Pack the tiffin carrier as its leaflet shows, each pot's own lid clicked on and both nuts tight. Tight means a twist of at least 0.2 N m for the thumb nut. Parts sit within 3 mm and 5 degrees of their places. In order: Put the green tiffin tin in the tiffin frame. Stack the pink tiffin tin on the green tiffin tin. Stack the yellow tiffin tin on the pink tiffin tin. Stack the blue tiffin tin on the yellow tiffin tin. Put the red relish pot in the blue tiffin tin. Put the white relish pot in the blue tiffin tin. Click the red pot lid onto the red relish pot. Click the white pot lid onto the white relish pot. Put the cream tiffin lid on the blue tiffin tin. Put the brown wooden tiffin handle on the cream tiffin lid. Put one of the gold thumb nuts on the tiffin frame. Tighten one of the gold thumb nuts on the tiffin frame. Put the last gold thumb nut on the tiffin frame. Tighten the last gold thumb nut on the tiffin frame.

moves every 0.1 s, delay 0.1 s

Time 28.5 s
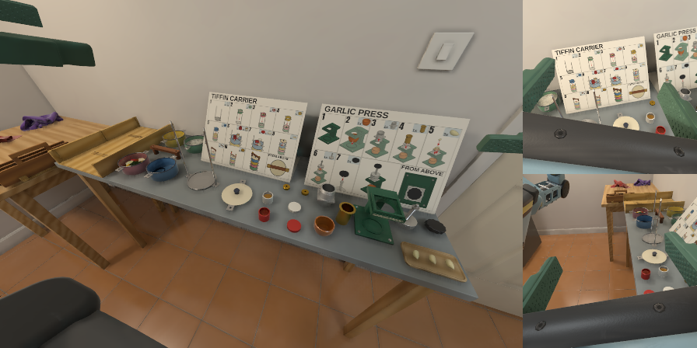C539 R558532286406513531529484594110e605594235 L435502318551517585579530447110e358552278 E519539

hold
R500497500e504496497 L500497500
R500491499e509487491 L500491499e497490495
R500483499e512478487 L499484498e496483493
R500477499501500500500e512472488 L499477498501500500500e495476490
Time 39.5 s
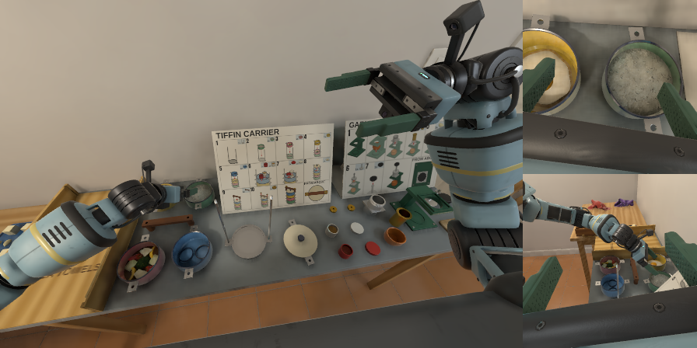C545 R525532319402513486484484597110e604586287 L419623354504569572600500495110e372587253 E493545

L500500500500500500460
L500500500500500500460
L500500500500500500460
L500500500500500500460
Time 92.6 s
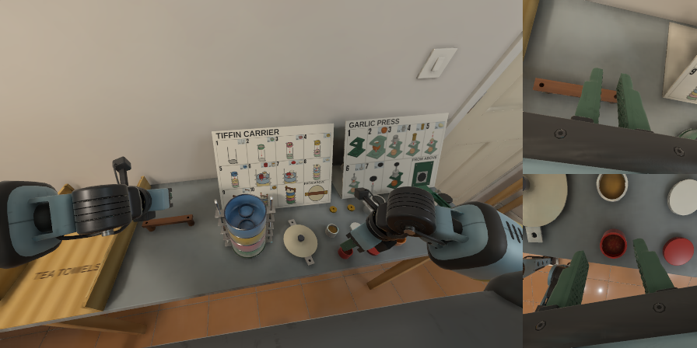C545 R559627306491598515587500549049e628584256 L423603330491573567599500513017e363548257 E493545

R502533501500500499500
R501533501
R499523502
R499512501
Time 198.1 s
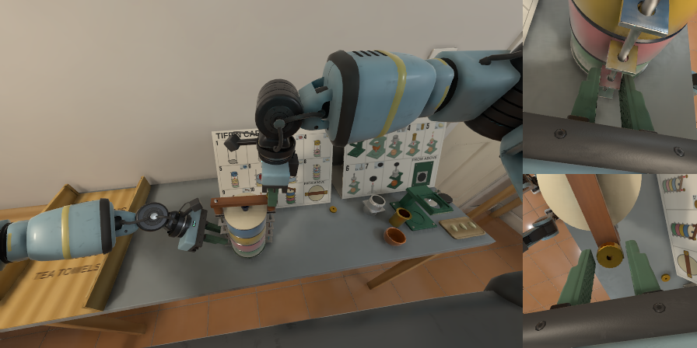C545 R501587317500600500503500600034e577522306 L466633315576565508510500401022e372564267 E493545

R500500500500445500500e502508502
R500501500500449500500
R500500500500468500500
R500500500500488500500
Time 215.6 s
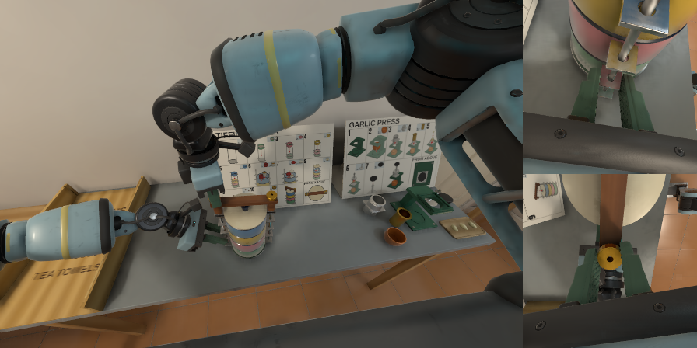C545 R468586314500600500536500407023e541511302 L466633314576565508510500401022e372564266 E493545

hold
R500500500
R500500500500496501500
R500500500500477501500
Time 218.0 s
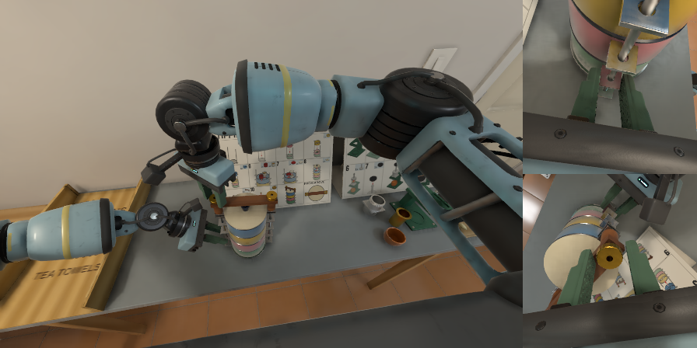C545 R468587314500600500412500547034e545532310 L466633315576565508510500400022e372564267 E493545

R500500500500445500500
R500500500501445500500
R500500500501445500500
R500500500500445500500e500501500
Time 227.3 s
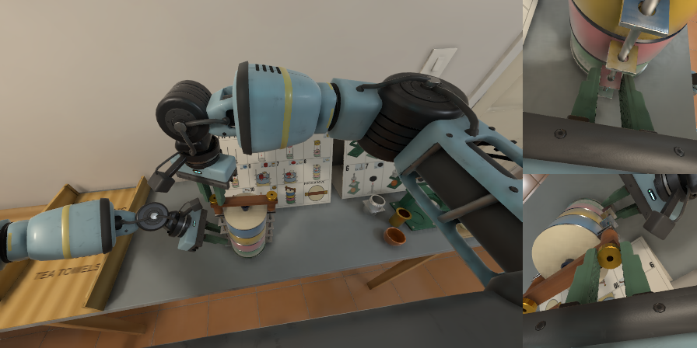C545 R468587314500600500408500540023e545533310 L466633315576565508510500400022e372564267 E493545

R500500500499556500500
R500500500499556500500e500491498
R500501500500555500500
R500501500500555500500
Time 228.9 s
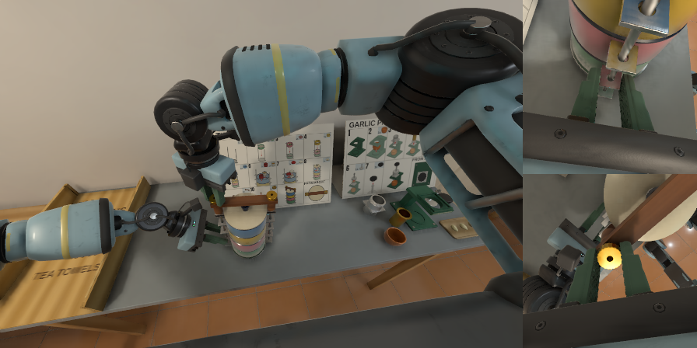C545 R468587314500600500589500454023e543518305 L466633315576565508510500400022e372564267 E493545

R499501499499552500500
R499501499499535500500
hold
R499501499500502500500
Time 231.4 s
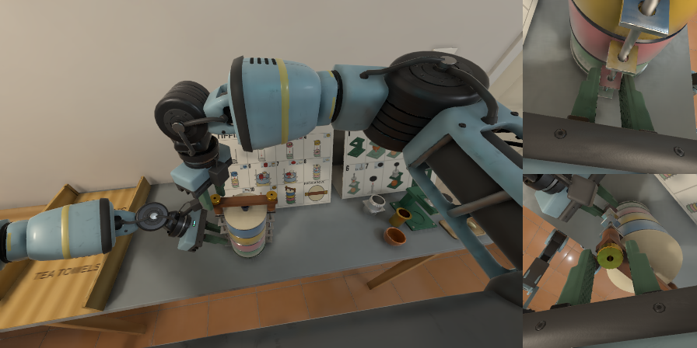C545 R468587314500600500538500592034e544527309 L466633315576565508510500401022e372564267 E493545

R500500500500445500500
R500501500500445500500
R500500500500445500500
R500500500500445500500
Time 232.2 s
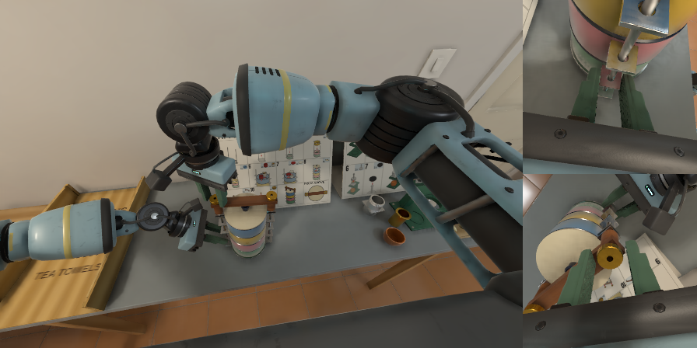C545 R468588314500600500405500530034e545534310 L466634315576565508510500400022e372564267 E493545

R500500500500445500500
R500500500501445500500
R499499500501445501500
R500501500500447500500
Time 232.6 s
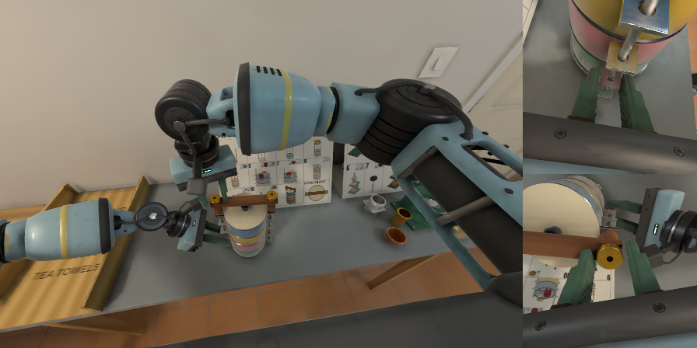C545 R468587314500600500413500451034e545535310 L466633314576565508510500401022e372564266 E493545

R500500500500466500500
R500500500500487500500
hold
hold
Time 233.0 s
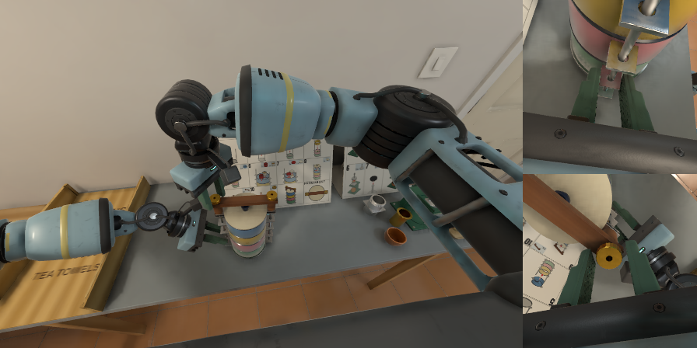C545 R468587314500600500449500414034e545537310 L466633314576565508510500401022e372564267 E493545

R500500500500501500466
hold
hold
hold
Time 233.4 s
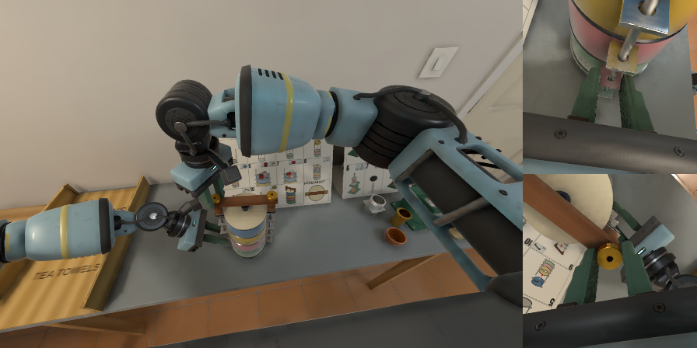C545 R468587314500600500449500414025e545537310 L466633314576565508510500401022e372564266 E493545

R499500500500502500500
R499500500500521500500
R500500500500542500500e500493499
R500500500499552500500
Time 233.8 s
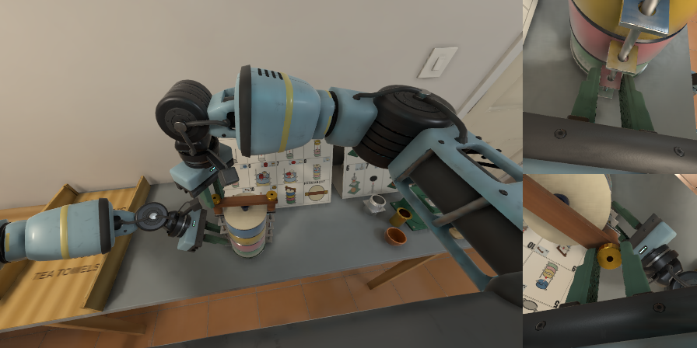C545 R468587314500600500438500421023e545536310 L466633314576565508510500401022e371564266 E493545

R500500500499554500500
R500500500500556500500
R500500500500556500500
R500500500499555500500
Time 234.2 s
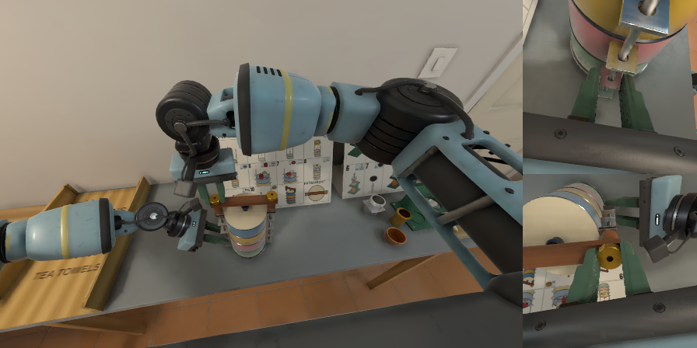C545 R468587314500600500402500479023e545534310 L466633315576565508510500400022e372564267 E493545

R500500500499555500500
R500500500500555500500e500490498
R500500500500555500500
R500500500500556500500
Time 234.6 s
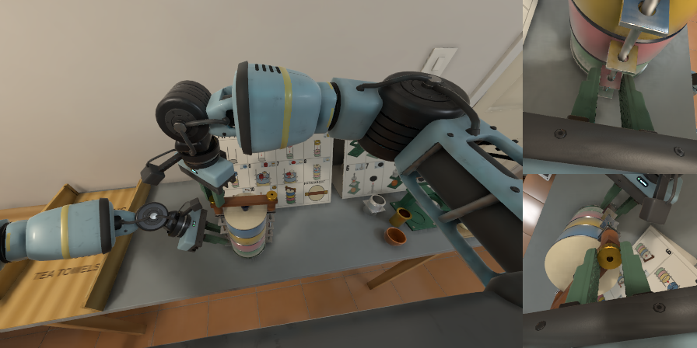C545 R468587314500600500419500558023e545531309 L466633315576565508510500400022e372564267 E493545

R500500500500555500500
R500500500499555500500
R500500500499555500500
R500500500499556500500
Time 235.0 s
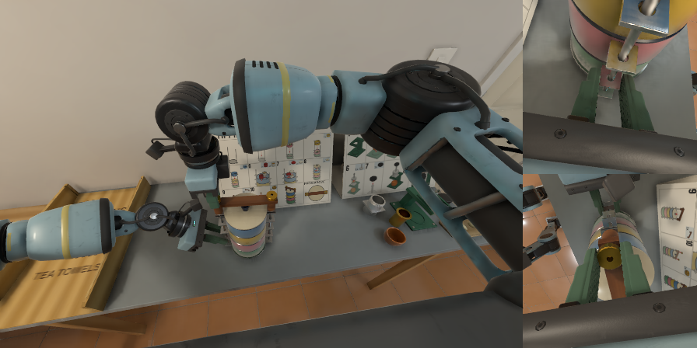C545 R468587314500600500498500600023e545529309 L466633315576565508510500400022e372564267 E493545

R500500500500555500500
R500500500500555500500e499489497
R500500500499555500500
R500500500499555500500
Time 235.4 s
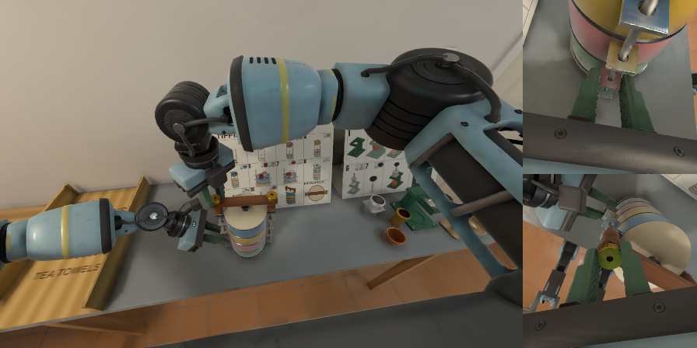C545 R468587314500600500572500569023e544525308 L466633315576565508510500400022e372564267 E493545

R500500500500555500500
R500500500500555500500
R500500499500555500500
R500500499500555500500e497487495
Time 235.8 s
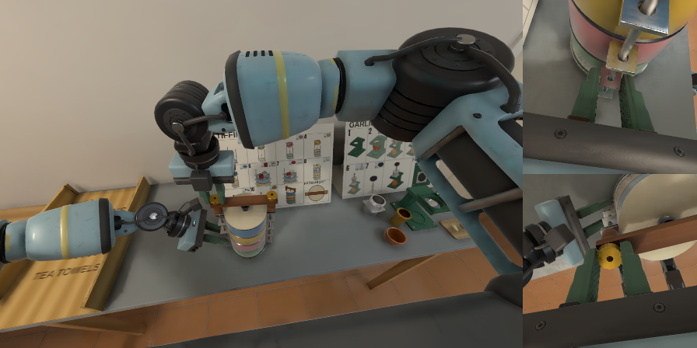C545 R468587314500600500600500493023e544521307 L466633314576565508510500401022e372564266 E493545

R500500500500556500500
R500500500500556500500
R500500500500552500500
R500500500500535500500
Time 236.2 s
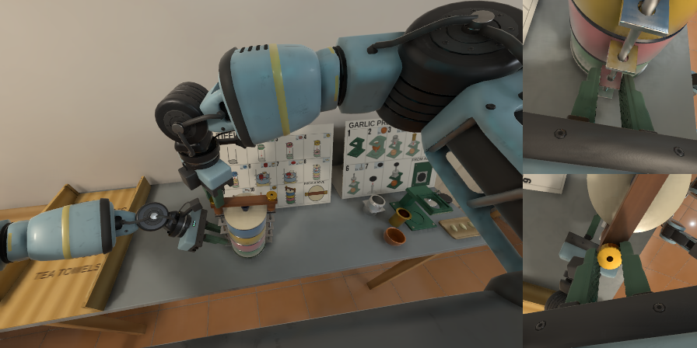C545 R468588314500600500571500429023e543517305 L466633315576565508510500400022e372564267 E493545

R500500500500513500500
hold
hold
R500500500500500500511
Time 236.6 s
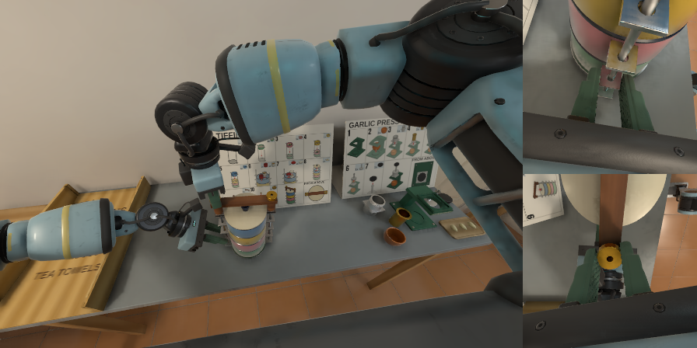C545 R468587314500600500537500407023e542515304 L466633315576564508510500400022e372564267 E493545

hold
hold
hold
R500500500500490500500
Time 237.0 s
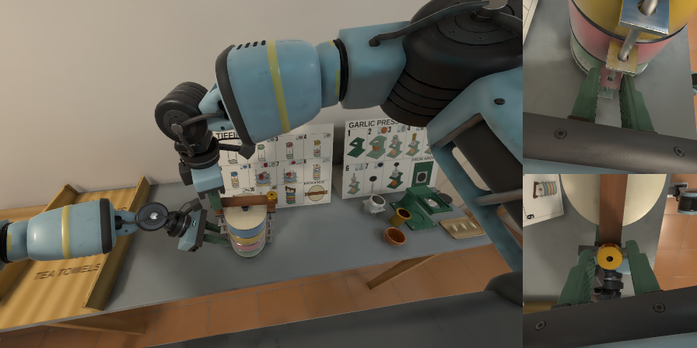C545 R468587314500600500537500407034e542515304 L466633315576564508510500401022e372564267 E493545

R500500500500469500500
R500500500500452500500
R500500500500446500500
R500500500500445500500e501510504
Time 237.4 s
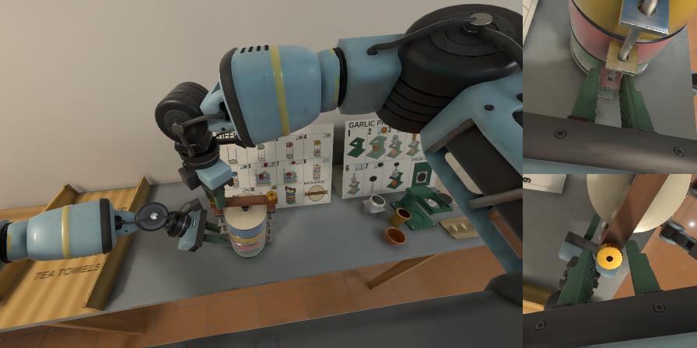C545 R468587314500600500578500437034e543518305 L466633315576564508510500400022e372564267 E493545

R500501500500445500500
R500500500500445500500
R500500500500445500500
R500500500501445500500
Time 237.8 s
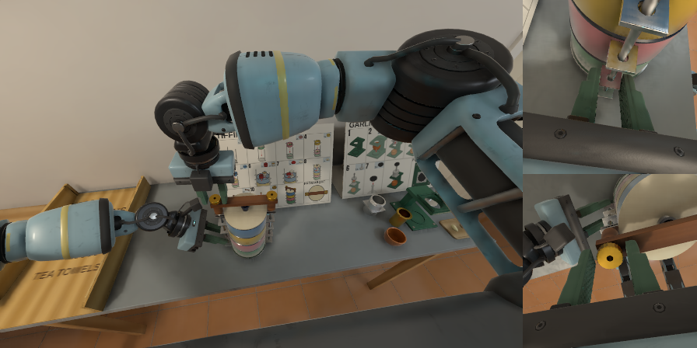C545 R468587314500600500599500515034e544522307 L466633315576564508510500401022e372564266 E493545

R499500500500445501500e501506502
R500500500500445500500
R500500500500445500500
R500501500500445500500
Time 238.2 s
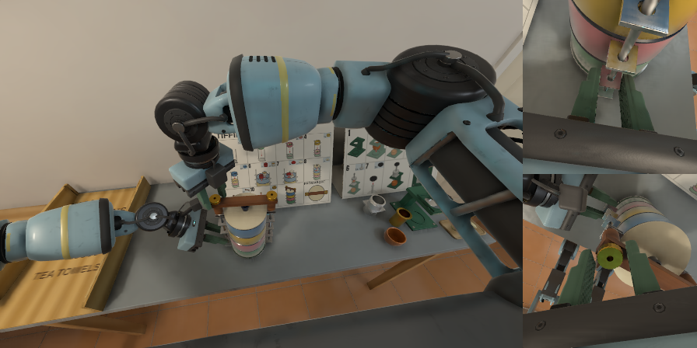C545 R468587314500600500556500583034e544525308 L466633315576564508510500401022e372564266 E493545

R500500500501446500500
R500500500500445500500
R500500500500444500500
R500501500500445500500e501505501
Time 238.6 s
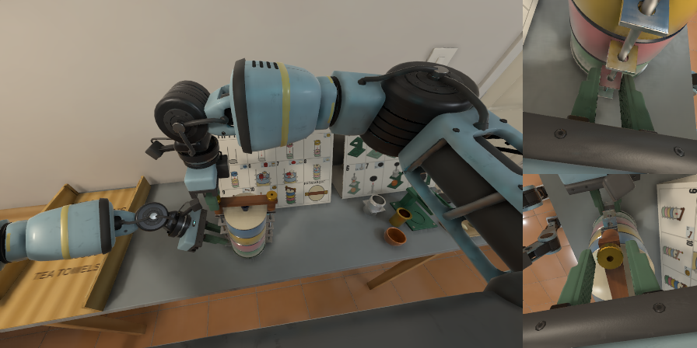C545 R468587314500600500477500597034e544530309 L466633315576564508510500401022e372564267 E493545

R500500500500445500500
R500500500500445500500
R500501500500446500500
R500500500500445501500
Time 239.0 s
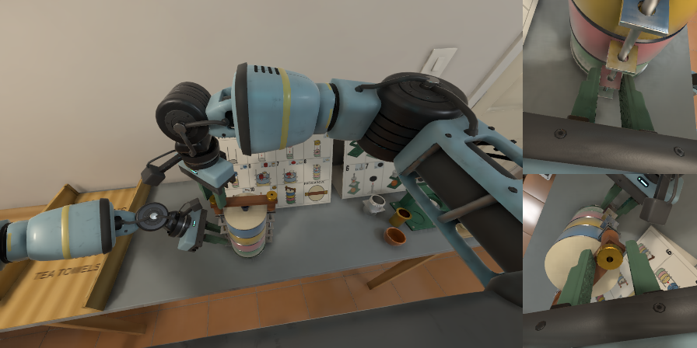C545 R468588314500600500413500549034e545533310 L466633315576564508510500401022e372564267 E493545

R500500500500445500500
R500500500501445500500
R500500500501445500500e500501500
R501500500500445500500
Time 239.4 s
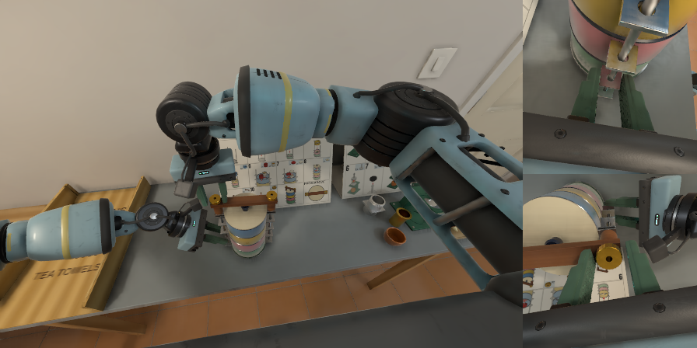C545 R468588314500600500405500469034e545536310 L466633315576564508510500401022e372564267 E493545

R500500500500446500500
R500500500500455500500
R500500500500477500500
hold
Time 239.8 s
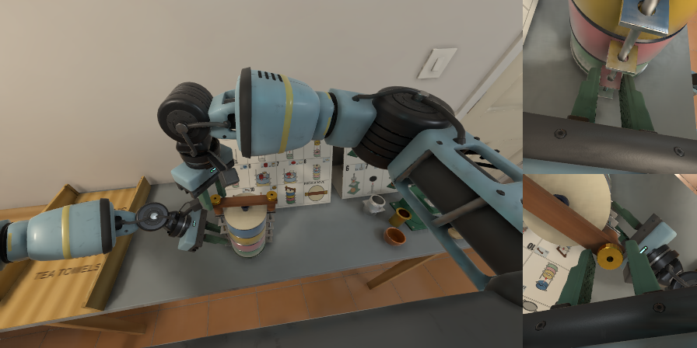C545 R468588314500600500448500415034e545537310 L466633315576565508510500401022e372564267 E493545

hold
R500500500500500500466
hold
hold
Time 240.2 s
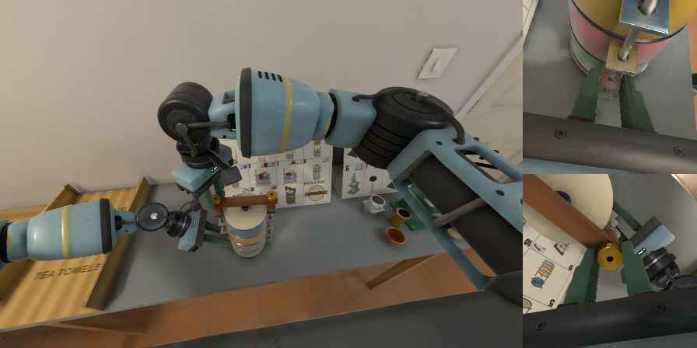C545 R468588314500600500449499414025e545537310 L466633315576564508510500401022e372564267 E493545

hold
R500500500500503500500
R500500500500521500500
R500500500500542500500
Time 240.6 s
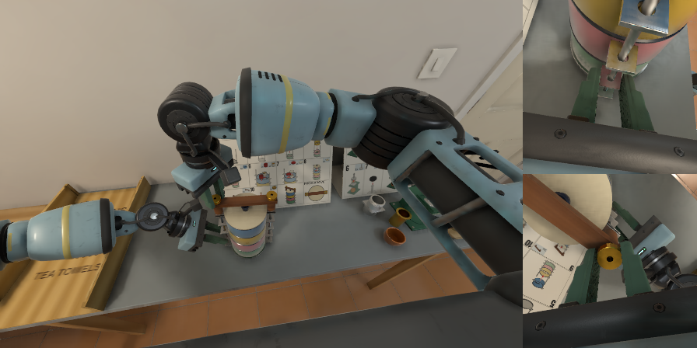C545 R468588314500600500445500417024e545537310 L466633315576564508510500401022e372564267 E493545

R500500500500553500500
R500500500500556500500e499492499
R500500500499556500500
R500500500499556500500
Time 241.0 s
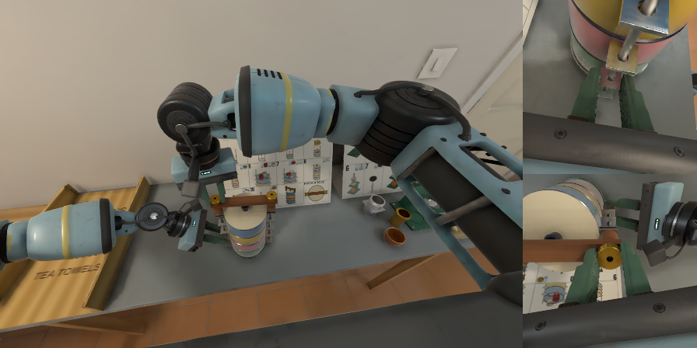C545 R468588314500600500402500480024e545535310 L466633315576564508510500401022e372564267 E493545

R500500500499555500500
R500500500500555500500
R500500500500556500500
R500500500499556500500e499493499
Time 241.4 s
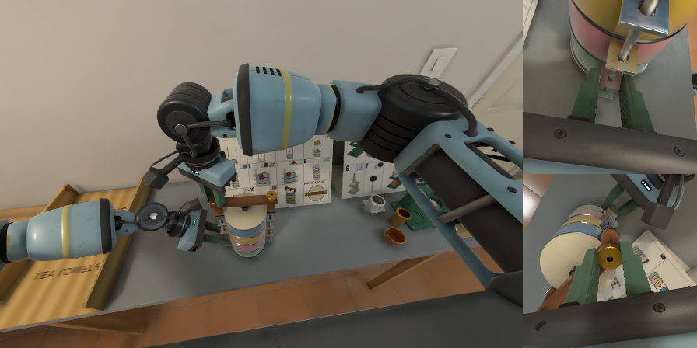C545 R468588314500600500418499558024e545533310 L466633315576564508510500400022e372564267 E493545

R500500500499557500500
R500500500499557500500
R500500500499556500500
R500500500499556500500
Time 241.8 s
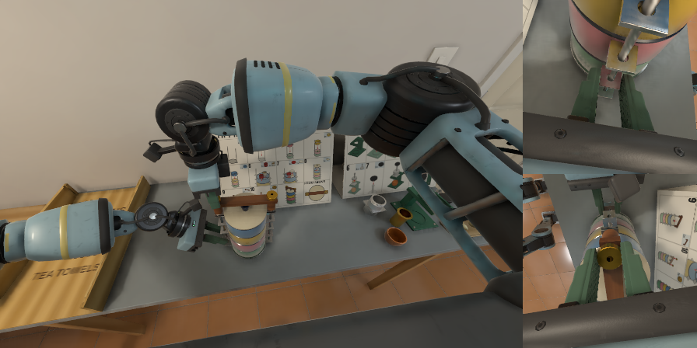C545 R468587314500600500488500599024e545530309 L467633314576564508510500400022e372564266 E493545

R500500500499556500500e498489497
R500500500499557500500
R500500500500557500500
R500500500500556500500
